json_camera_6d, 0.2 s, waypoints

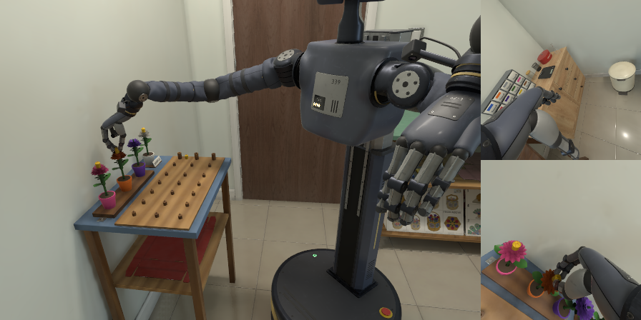R -437 -45 1083, 2 90 43, -100 -2 8, 7, tips 15 36 124, 24 59 125, 6 57 125, -10 43 56, -22 42 51. L 235 44 415, 5 90 43, 85 -26 46, 96, tips 15 12 123, 21 -106 124, 4 -106 125, -13 -107 122, -28 -104 102. Base. Camera 588, -5 -90 -43
{"right": {"position": [-0.437, -0.045, 1.083], "rotation": [-0.077, 0.428, -0.900, -0.997, -0.018, 0.076], "gripper": 0.007, "thumb": [0.015, 0.036, 0.124], "index": [0.024, 0.059, 0.125], "middle": [0.006, 0.057, 0.125], "ring": [-0.010, 0.043, 0.056], "little": [-0.022, 0.042, 0.051]}, "left": {"position": [0.235, 0.044, 0.415], "rotation": [-0.531, -0.338, 0.777, 0.846, -0.264, 0.463], "gripper": 0.096, "thumb": [0.015, 0.012, 0.123], "index": [0.021, -0.106, 0.124], "middle": [0.004, -0.106, 0.125], "ring": [-0.013, -0.107, 0.122], "little": [-0.028, -0.104, 0.102]}, "base": [0.000, 0.000, 0.000]}

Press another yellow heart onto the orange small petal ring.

{"right": {"position": [-0.437, -0.042, 1.084], "rotation": [-0.077, 0.428, -0.900, -0.997, -0.018, 0.076], "gripper": 0.000, "thumb": [0.017, 0.057, 0.116], "index": [0.022, 0.048, 0.121], "middle": [0.006, 0.047, 0.120], "ring": [-0.011, 0.043, 0.056], "little": [-0.022, 0.042, 0.050]}, "left": {"position": [0.235, 0.044, 0.415], "rotation": [-0.531, -0.338, 0.777, 0.846, -0.264, 0.463], "gripper": 0.096, "thumb": [0.015, 0.012, 0.123], "index": [0.021, -0.106, 0.124], "middle": [0.004, -0.106, 0.125], "ring": [-0.013, -0.107, 0.122], "little": [-0.028, -0.104, 0.102]}, "base": [0.000, 0.000, 0.000]}
